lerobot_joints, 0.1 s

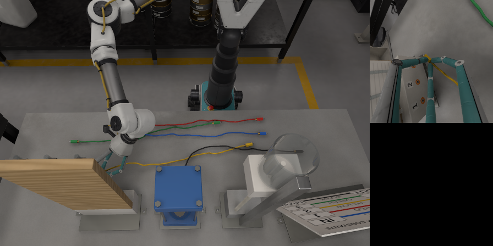R joints 92 51 -111 73 -130 68 97, 697 -519 847, 36 -57 -74, -39 63 -67, 9, tips 0 -17 200, 8 1 198, -8 1 198. Torso joints 354. Base. Camera 980 -196 1738, -50 -2 -87, -4 100 0
{"j1.pos": 91.7, "j2.pos": 50.6, "j3.pos": -110.5, "j4.pos": 73.2, "j5.pos": -129.8, "j6.pos": 68.4, "j7.pos": 96.7, "grip.pos": 5, "thumb_x.pos": 0.0, "thumb_y.pos": -16.7, "thumb_z.pos": 199.6, "index_x.pos": 8.0, "index_y.pos": 1.4, "index_z.pos": 198.2, "middle_x.pos": -7.8, "middle_y.pos": 1.4, "middle_z.pos": 198.2, "t1.pos": 354.3, "forward.pos": 0.0, "left.pos": 0.0, "turn_left.pos": 0.0}

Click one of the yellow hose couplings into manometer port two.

{"j1.pos": 95.4, "j2.pos": 56.3, "j3.pos": -113.0, "j4.pos": 80.9, "j5.pos": -130.4, "j6.pos": 62.1, "j7.pos": 89.0, "grip.pos": 3, "thumb_x.pos": 0.0, "thumb_y.pos": -16.6, "thumb_z.pos": 199.5, "index_x.pos": -5.2, "index_y.pos": 0.1, "index_z.pos": 193.7, "middle_x.pos": 6.1, "middle_y.pos": -0.4, "middle_z.pos": 193.6, "t1.pos": 353.2, "forward.pos": -0.1, "left.pos": 0.0, "turn_left.pos": 0.0}
